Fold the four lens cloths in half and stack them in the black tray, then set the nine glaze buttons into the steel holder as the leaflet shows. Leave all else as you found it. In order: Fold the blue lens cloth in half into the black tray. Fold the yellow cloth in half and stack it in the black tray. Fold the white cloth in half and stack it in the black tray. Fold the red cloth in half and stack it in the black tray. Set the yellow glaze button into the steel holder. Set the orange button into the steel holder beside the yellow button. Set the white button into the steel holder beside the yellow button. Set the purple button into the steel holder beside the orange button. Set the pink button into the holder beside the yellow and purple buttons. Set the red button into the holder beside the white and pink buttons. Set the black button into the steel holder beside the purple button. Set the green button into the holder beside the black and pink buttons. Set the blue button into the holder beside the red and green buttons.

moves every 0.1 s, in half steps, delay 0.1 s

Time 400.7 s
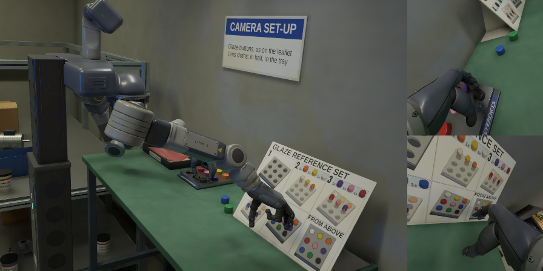C515 R556629502507600504600493494082t514498624i523596626m506595626r490540566l478539559e461552466 L509647631508599493403510522037t515479624i524426626m506428625r490458559l478459554e410626664

Lt500501500l500500503
Lr500500502l500500502
Lr500500502
Ll500500501
L498498500t500501500i500499500m500499500r500500502
L498486500
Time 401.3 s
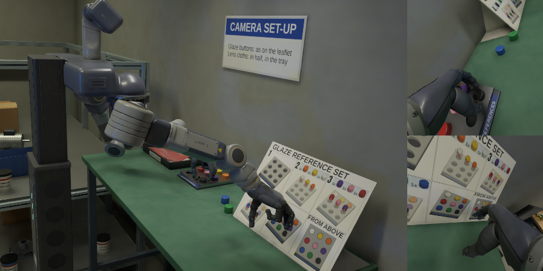C515 R556629502507600504600493494082t514498624i523596626m506595626r490540566l478539559e461552466 L509647631508599493403510522038t515480624i524426626m506427625r490459563l478460558e410626664

L498474498t500503500i500498500m500498500r500500502l501501501
L503468483m500498500r500501502l501501502
L510470466l501501501
L519480450502492500500
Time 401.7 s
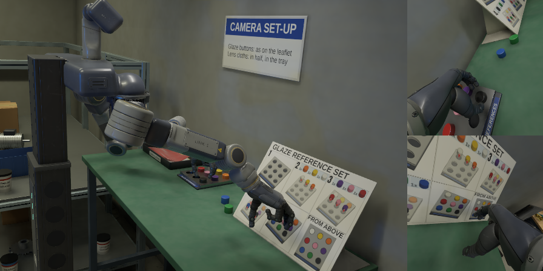C515 R556629503507600504600493494082t514498624i523595626m506595626r490540566l478539559e461552466 L510642629508599493403510522043t515482624i524424626m506424625r490460566l479461559e415624665

L524494441502482502500e550486487
L525498435500478502500e553486480
L524498433500476500500
L524500433502476500500
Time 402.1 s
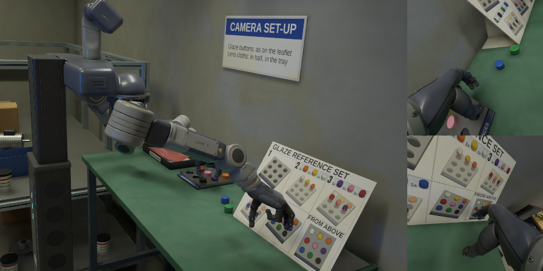C515 R556629502507600504600493494082t514498624i523596626m506595626r490540566l478539559e461552466 L515640615508600495401508509044t515483624i524424626m506424625r490460566l479461559e426621661

L524500433502476500500
L525498435500476500500
L524500433500478500500
L524502431502478500500
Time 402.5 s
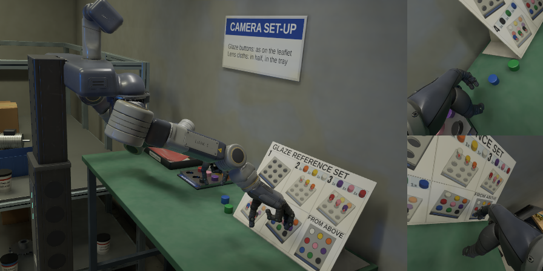C515 R556629502507600504600493494082t514498624i523596626m506595626r490540566l478539559e461552466 L521640601508600497401507491044t515483624i524424626m506424625r490460566l479461559e439617651

L524502431502478500500e555468443
L522502431502478500500
L522502431500478500500
L521504435500478500500
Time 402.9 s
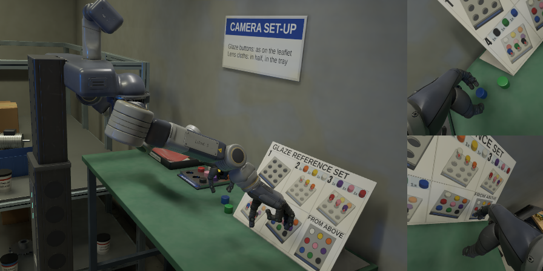C515 R556629502507600504600493494082t514498624i523596626m506595626r490540566l478539559e461552466 L527641585507600500403507475044t515483624i524424626m506424625r490460566l479461559e449610637

L520508440502480500500
L515522450502488498500
L512534463500496498500
L505534483
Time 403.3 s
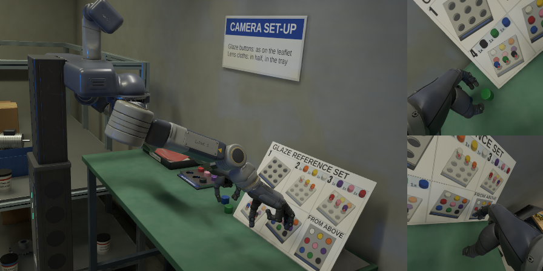C515 R556629502507600504600493494082t514498624i523596626m506595626r490540566l478539559e461552466 L531645573507600502407507464044t515483624i524424626m506424625r490460566l479461559e453605624

L499526496
L496514503
hold
hold
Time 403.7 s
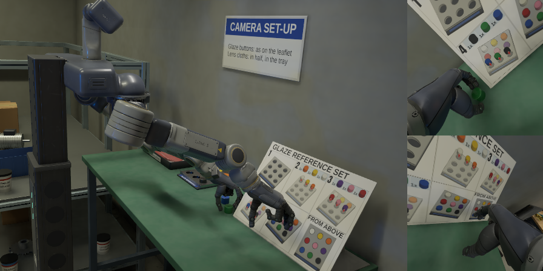C515 R556629503507600504600493494082t514498624i523595626m506595626r490540566l478539559e461552466 L532650572507600501407507463044t515483624i524424626m506424625r490460566l479461559e453606623

hold
L498498498t500497500i500502500m500501500
L500498498t501494500i500504500m500503500r500499498l500500498
Lt500495500i500506500m500507500r499500500l500500501
Lt500496500i500506500m500505500r500500501l500500501
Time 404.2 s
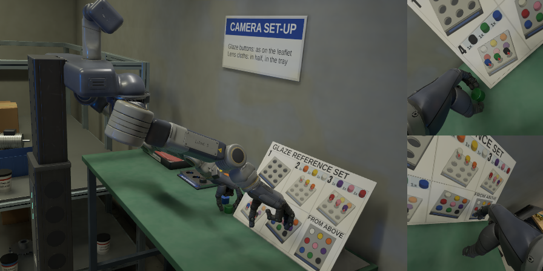C515 R556629502507600504600493494082t514498624i523596626m506595626r490540566l478539559e461552466 L532650571507600501407507464036t515478624i524428626m506427625r490460565l479461558e453606622

Lt500497500i500506500m500505500
Lt500497500m500504500
Lt500497500
Lt500499500m500500499
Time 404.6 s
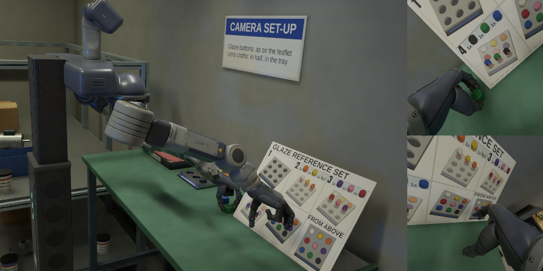C515 R556629502507600504600493494082t514498624i523595626m506595626r490540566l478539559e461552466 L532650571507600501407507464028t515475624i524433626m506432625r490460566l479461560e453606622

Lt500495499i499504499m500502499r500500498l500500498
Lt500494499r500500497
Lt500493499i500505499m500503500l501500497
Li500505499r500500497
Lm500504499r500500497l501499498
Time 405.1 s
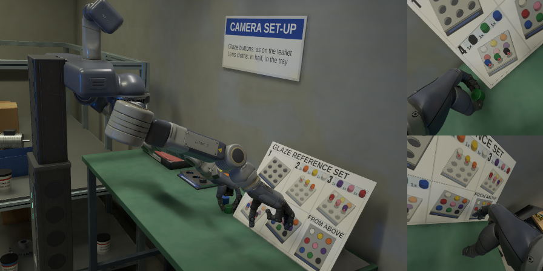C515 R556629502507600504600493494082t514498624i523595626m506595626r490540566l478539559e461552466 L532650571507600501407507464026t515474624i524434626m506433625r491460563l479461557e453606622

Ll500500498
L498496502m500503499r500500497l500500498
L496486503
L497474505t501493498r499499498l500499498
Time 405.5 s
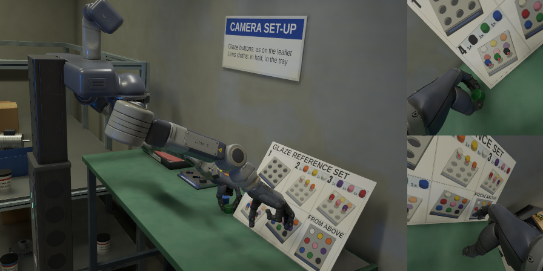C515 R556629502507600504600493494082t514498624i523595626m506595626r490540566l478539559e461552466 L532650572507600501407507464026t515475624i524435625m506433625r491460560l479461555e453606623

L492460512
L488452523e507494525
L480460538500506500500r500499499l500499499e498504545
L475474551500512500500
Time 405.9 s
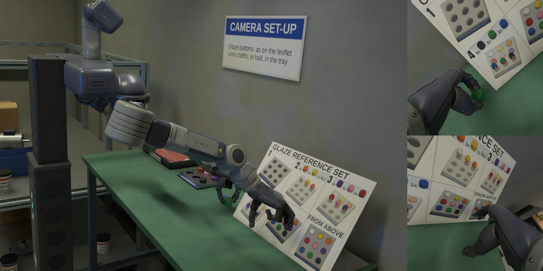C515 R556629502507600504600493494082t514498624i523595626m506595626r490540566l478539559e461552466 L531641575508600501407508464026t515475624i524435626m506433625r490459559l478459553e453606629

L471486562500516500500
L467490567500518500500
L467494565500518500500
L469496563500518500500
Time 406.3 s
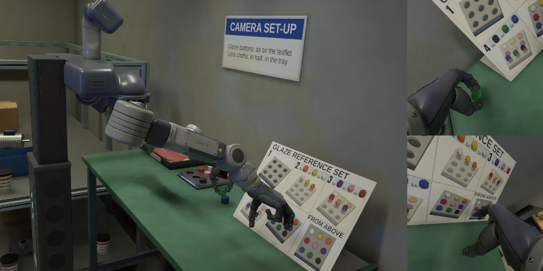C515 R556629503507600504600493494082t514498624i523595626m506595626r490540566l478539559e461552466 L525638589508600500403508476026t515475624i524435626m506433625r490458558l478459552e446613643

L471498562500518500500e457522557
L471498564500518500500
L469498565500520502500
L469498565500520502500
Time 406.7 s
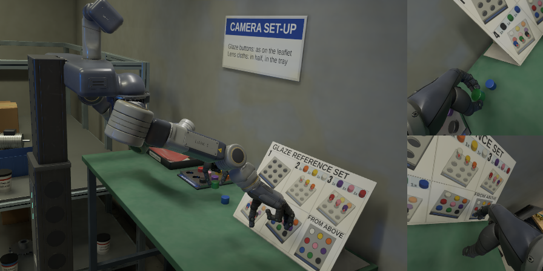C515 R556629502507600504600493494082t514498624i523595626m506595626r490540566l478539559e461552466 L519638602508600499401508490026t515475624i524435626m506433625r490458558l478459552e435618654

L471498562500518500500
L471498562500518500500
L469498565500518500500e449512534
L469500565500518500500e451508531
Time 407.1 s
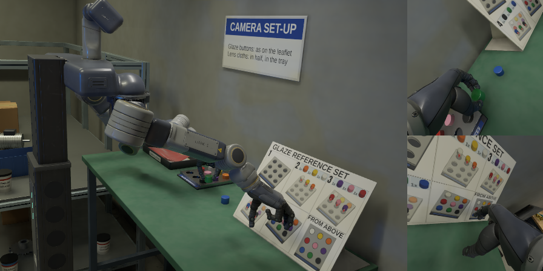C515 R556629502507600504600493494082t514498624i523595626m506595626r490540566l478539559e461552466 L513638616508600498400508504026t515475624i524435626m506433625r490458558l478459552e423622662

L471500564500518500500
L471500564500516500500
L471500566500514500500
L471504564500512502500
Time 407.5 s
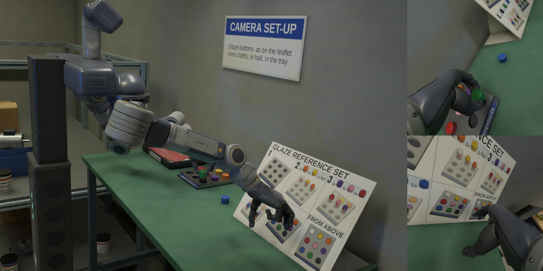C515 R556629502507600504600493494082t514498624i523595626m506595626r490540566l478539559e461552466 L507638630508600497402508517026t515475624i524435626m506433625r490458558l478459552e412624666

L474510558500508502500
L478516547500506500500
L484522533
L489522520
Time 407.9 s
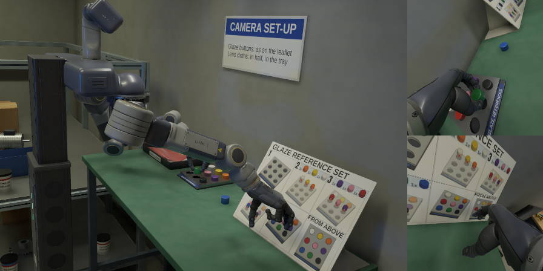C515 R556629503507600504600493494082t514498624i523596626m506595626r490540566l478539559e461552466 L502641641507600496403508523026t515475624i524435626m506433625r490458558l478459552e405626666

L494512509
L496504503
hold
hold
